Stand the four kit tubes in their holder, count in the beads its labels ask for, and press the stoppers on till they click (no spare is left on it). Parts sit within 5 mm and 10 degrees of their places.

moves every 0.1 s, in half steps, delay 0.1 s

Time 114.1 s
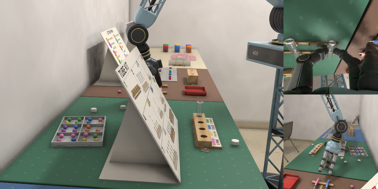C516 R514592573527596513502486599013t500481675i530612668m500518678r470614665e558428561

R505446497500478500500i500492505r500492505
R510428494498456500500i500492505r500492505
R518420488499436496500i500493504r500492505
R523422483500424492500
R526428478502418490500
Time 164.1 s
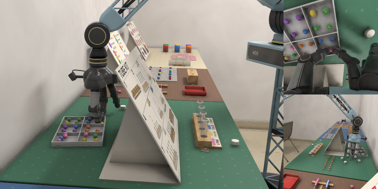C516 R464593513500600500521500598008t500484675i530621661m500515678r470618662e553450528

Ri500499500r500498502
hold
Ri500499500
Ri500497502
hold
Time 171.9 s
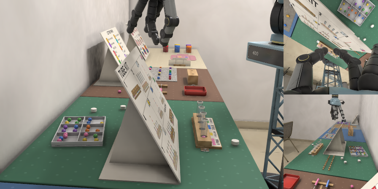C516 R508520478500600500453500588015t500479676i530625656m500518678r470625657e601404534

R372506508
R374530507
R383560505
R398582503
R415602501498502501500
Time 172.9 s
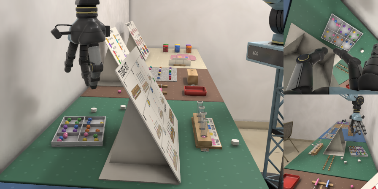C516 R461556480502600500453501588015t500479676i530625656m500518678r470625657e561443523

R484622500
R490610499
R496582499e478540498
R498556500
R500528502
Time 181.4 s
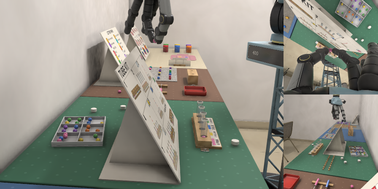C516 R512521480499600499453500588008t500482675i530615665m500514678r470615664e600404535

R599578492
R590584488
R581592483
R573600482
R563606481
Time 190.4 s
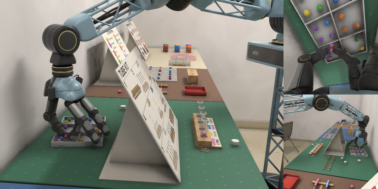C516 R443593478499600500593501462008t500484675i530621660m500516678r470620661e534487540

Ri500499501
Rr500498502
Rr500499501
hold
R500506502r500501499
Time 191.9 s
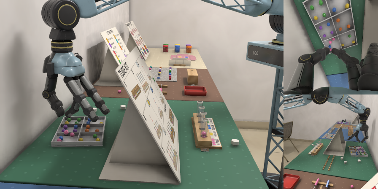C516 R443576479499600500593501462004t500485675i530619662m500512677r470616665e536474543

R511374521t500502500i500506495m500499501r500509492
R509420515t500504500m500497501
R503472505
Rt500504500m500496500
Rt500500501m500498499r500504496
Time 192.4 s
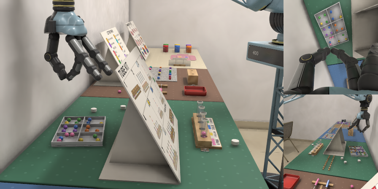C516 R444549483499600500593501462000t500488675i530623659m500510678r470620661e540461547

Rt500501500i500499500m500496499r500502498
R500494500
R500480500t500498499i500502499m500501499
R502458500500508500500t500494500m500507500
R505436503500530500500t500492500m500510500
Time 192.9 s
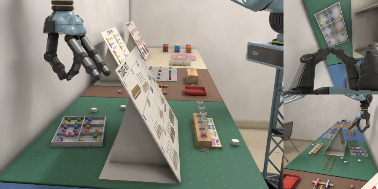C516 R444547482499600500593501462000t500488676i530619662m500509678r470619662e540461546

R508424508500552500500i500503497
R517422515500566500500
R526428521500572500500t500498500
R534440527500576500500
R541456533500576500500
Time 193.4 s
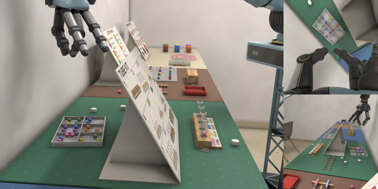C516 R447531484499600500570501429014t500480676i530624657m500518678r470619662e546449547

R548476539500576500500
R550494540499576498500
R546510539499576498500
R540522537500576498500
R538534530500574498500
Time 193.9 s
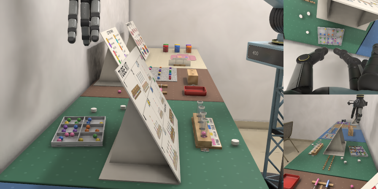C516 R458523494499600500507500400015t500480676i530624657m500519678r470619662e557431554

R531542524500574500500
R522548518500576500500
R516552510500576500500
R507554504500576500500
R499556498500574500500
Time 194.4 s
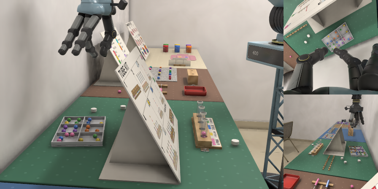C516 R466534500499600500441499419015t500480676i530624657m500519678r470619662e563425552

R492554490500574500500e485526471
R486554484500576500500
R482550481500576500500
R479548476500574500500
R476548473500574500500
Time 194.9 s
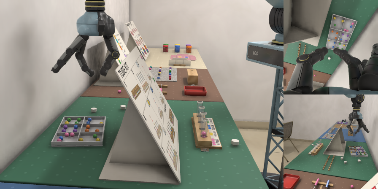C516 R464550498500600500401500484015t500480676i530624657m500519678r470619662e559432543

R472546472500576502500
R471546470500576502500
R471546468500576502500
R469548467500576500500
R467550467500574500500
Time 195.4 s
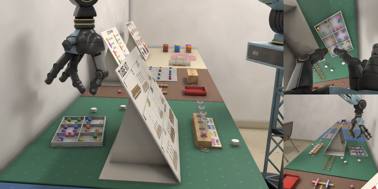C516 R457562490500600499414501551015t500480676i530624657m500519678r470619662e554446531

R468554465500574502500
R469560467501574502500
R473564470501570502500
R477562478500558502500
R486552488500540502500
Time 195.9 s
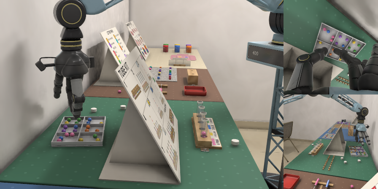C516 R449577481501600500466500594015t500480676i530624657m500519678r470619662e549465520

R495536495500524502500
R499516498
R500504500500504500500
R500500502
hold
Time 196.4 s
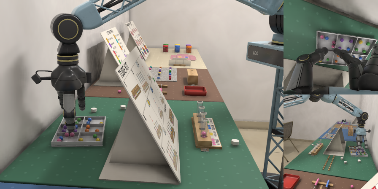C516 R447585479500600500487500599015t500480676i530624657m500519678r470619662e547473517

hold
hold
hold
R500510498
R500520498
R500522498
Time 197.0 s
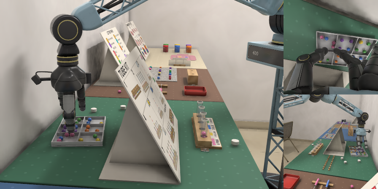C516 R447587479500600500487500599015t500480676i530624657m500519678r470619662e547473517

R500514500
R502508499
R501504494
R502504492
R501502494
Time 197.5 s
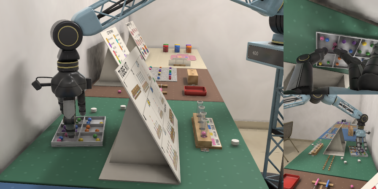C516 R447590478500600500487500599015t500480676i530624657m500519678r470619662e547476517

R501502494
R500500494
R501500494
R501500494
R501500494
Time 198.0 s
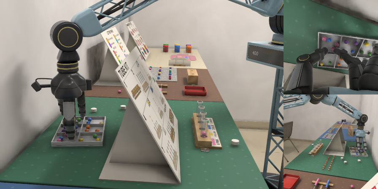C516 R447590477500600500487500599015t500480676i530624657m500519678r470619662e547477516

R500500494
R501500494
R502500492
R502500492
R500500494
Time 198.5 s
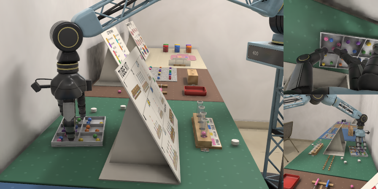C516 R448590475500600500487500599015t500480676i530624657m500519678r470619662e547478515

R500498494
R501498494
R501500494
R501500496
R500498500
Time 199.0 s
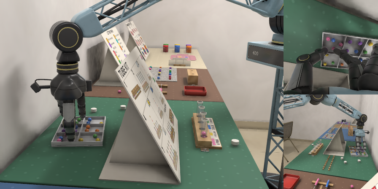C516 R448590473500600500487500599015t500480676i530624657m500519678r470619662e547478515

R499494504
R498490510
R499492512
R500494508
hold
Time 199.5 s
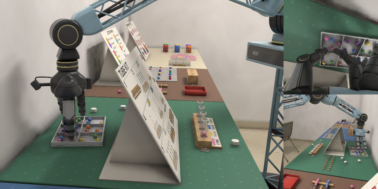C516 R448589475500600500487500599015t500480676i530624657m500519678r470619662e547477515

hold
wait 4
R500510502
R499518504
R499520504
R500514502t500502500m500498500r500506495
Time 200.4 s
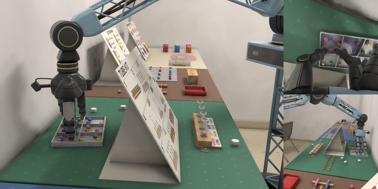C516 R447591475500600500487500599015t500480676i530624657m500519678r470619662e547478516

R500510500t500505500m500495500
R500508500t500505500m500495500
R500506500t500505500m500495500
R500506502500500500500t500503500m500499500
Rt500502499i500498502m500496498r500499500
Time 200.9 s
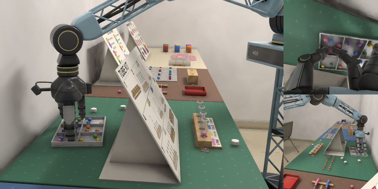C516 R447593475500600499487501599009t500482676i530624657m500515678r470624658e547479515

Ri500495504r500498502
Ri500494505r500497502
Ri500494505m500497499
hold
hold
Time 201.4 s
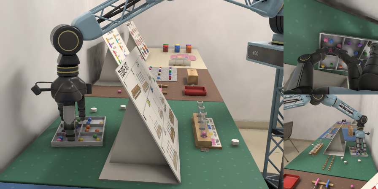C516 R447593475500600499486501599008t500483676i530619662m500514678r470617663e546479516

Ri500498502r500504497
hold
hold
R499502504i500500499
R499500504
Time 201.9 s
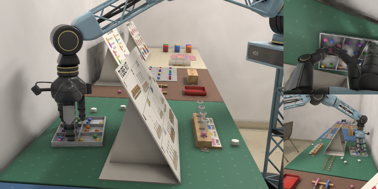C516 R447593475500600499486501599008t500483676i530616664m500514678r470618663e546479516

R499498504i500500499
R501488502
R502474500
R504454501
R509428504500498500500
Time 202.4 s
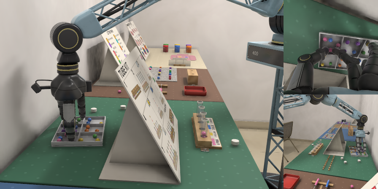C516 R447590476500600499487501599008t500483676i530615664m500514678r470619662e547477516

R517404506500496500500
R525386508500494500500
R533380508500492500500
R541380508500492498500
R547380508500492498500
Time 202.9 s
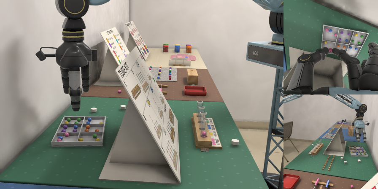C516 R451569477499600499483501599008t500483676i530615664m500514678r470619662e554457518

R554384508502492499500
R561388503502492499500
R572394500500490498500
R581402500500490498500
R592412497502490499500
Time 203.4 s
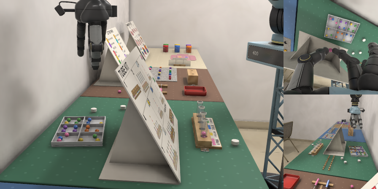C516 R468535478499600499475501597008t500483676i530615664m500514678r470619662e570432522

R601428493502490499500
R612448489502490499500
R620470490501490496500
R625496487501490496500
R621520486502490499500
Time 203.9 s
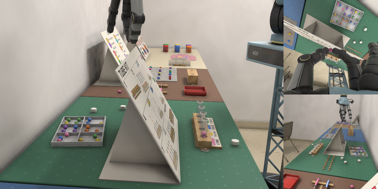C516 R495519477499600499467501594008t500483676i530615664m500514678r470619662e593411528

R617542487502490499500
R610560489500492498500
R599576490500492498500
R590586494500492498500
R582596496500492500500
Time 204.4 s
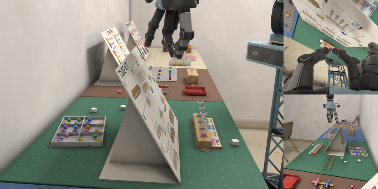C516 R525531473500600500459500591008t500483676i530615664m500514678r470619662e607403530

R573602498500494500500
R562608499500494500500
R551606501
R536596503500498500500
R522578504
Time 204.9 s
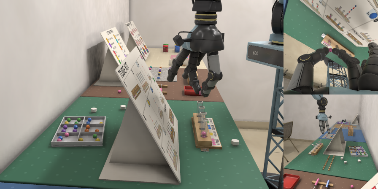C516 R542556472500600500454500589008t500483676i530615664m500514678r470619662e607406523

R512556503
R504534501
R500514500
hold
hold
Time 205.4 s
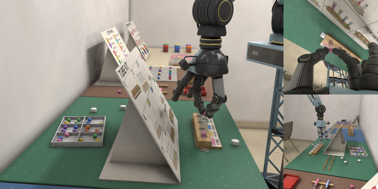C516 R546572473500600500454500589008t500483676i530615664m500514678r470619662e603412517

hold
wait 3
R500504500
R498508501
R498508501
R500508500i500500501m500498499
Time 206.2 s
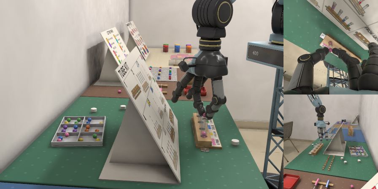C516 R546573473500600500454500589008t500483676i530615664m500514678r470619662e602412517

R502508500t500501500i500500501m500499500
R500506500t500499500i500499500m500501500
Ri500499500
R500500500t500499500m500501500
Rt500498500m500501500
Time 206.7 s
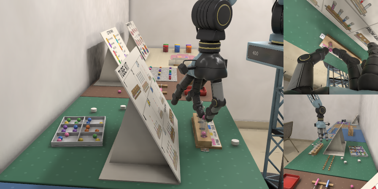C516 R546575473500600500454500589010t500482676i530615665m500515678r470619662e601413516

Ri500504497m500503500r500502498
Rt500498500i500507495r500504497
Ri500507495r500504496
Ri500505496r500504496
Ri500503497r500503497
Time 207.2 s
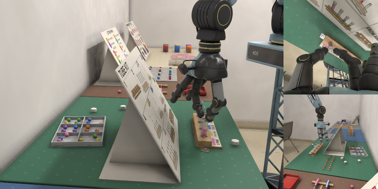C516 R546575473500600500454500589015t500480676i530621660m500518678r470621660e601413516

R500496500
R500484500e498492514
R498466500e507484520
R488440497i500501500
R478418490
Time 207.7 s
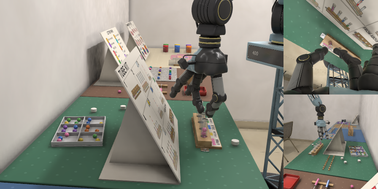C516 R546571473500600500454500589015t500480676i530624657m500518678r470624657e602411518

R462400486
R452392486
R441392487
R435396489500502498500
R425402493
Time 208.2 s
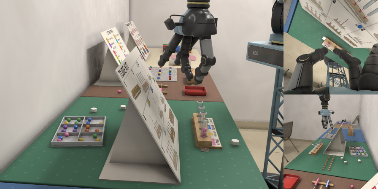C516 R534543469499600500454500589015t500479676i530625657m500518678r470624657e608404526

R419406496500502500500
R409416501500504500500
R399426507
R390446511500502498500
R383466515500502500500
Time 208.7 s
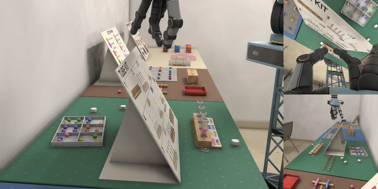C516 R514521469500600500456500590015t500479676i530625657m500518678r470624657e602406528

R380496519500504500500
R379520523498504500500
R385548522498504500500
R395566523
R406582519500502502500
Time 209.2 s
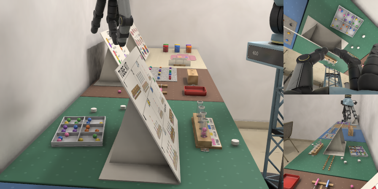C516 R480523475501600500459501591015t500479676i530625657m500518678r470624657e582420525

R413592517500504502500
R422602515
R429606511
R434610508
R438614507497502503500
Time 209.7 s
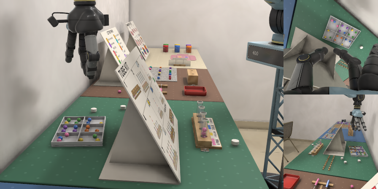C516 R459547479501600500460500592015t500479676i530625657m500518678r470624657e562442522

R445618505
R450616502
R457608499500500502500
R465598499
R478574498
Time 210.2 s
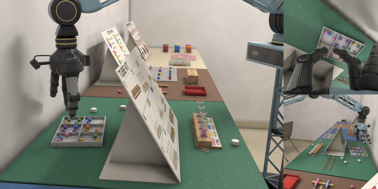C516 R447573479501600500461501592015t500479676i530625657m500518678r470624657e548467520

R486550498
R494524500
hold
R500500500
hold
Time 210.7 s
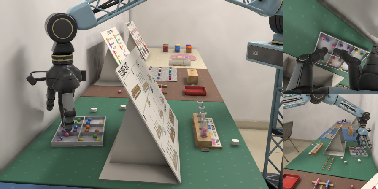C516 R443585479501600499461501592015t500479676i530625657m500518678r470624657e545477520

hold
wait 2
R500512500
R500522500
R500526500
R500516500
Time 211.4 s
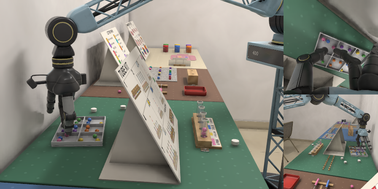C516 R443588479500600499461501592015t500479676i530625657m500518678r470624657e544478520

R502510499
R503506497
R503504495
R501502494
R501502494
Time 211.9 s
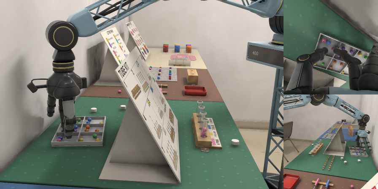C516 R444590478500600499461501592015t500479676i530625657m500518678r470624657e544480519

R503502495
R504500493
R504498493
R503500495
R503500495
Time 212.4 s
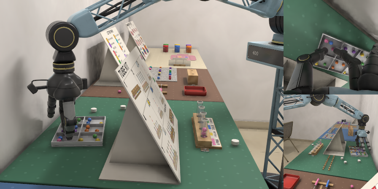C516 R444590476500600499461501592015t500479676i530625657m500518678r470624657e544480518

R501500494
R501500494
R503500495
R503498495
R504498493
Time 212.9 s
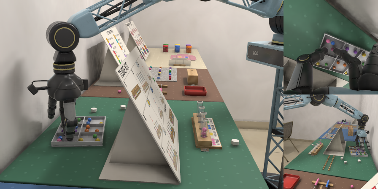C516 R445591475500600499461501592015t500479676i530625657m500518678r470624657e545481518

R501500494
R501500494
hold
R500496500
R499494506
